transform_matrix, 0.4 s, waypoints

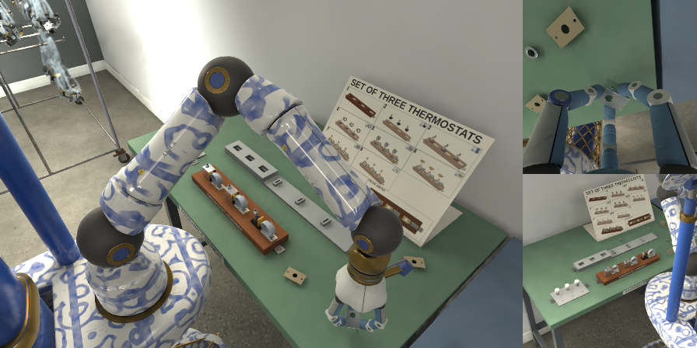R 424 -267 907, 0 -1 -100, -60 -80 1, 23, tips 0 -18 145, 18 10 146, -18 10 146. Base. Camera 124 -490 1559, 34 68 -65, 89 -46 -2
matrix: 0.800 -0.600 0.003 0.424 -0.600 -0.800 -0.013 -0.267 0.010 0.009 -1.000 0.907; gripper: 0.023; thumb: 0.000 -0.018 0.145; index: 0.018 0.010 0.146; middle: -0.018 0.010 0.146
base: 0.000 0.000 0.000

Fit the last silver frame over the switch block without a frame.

matrix: 0.959 -0.284 0.008 0.406 -0.283 -0.959 -0.022 -0.124 0.014 0.019 -1.000 0.943; gripper: 0.009; thumb: 0.000 -0.010 0.142; index: 0.006 0.003 0.140; middle: -0.005 0.003 0.139
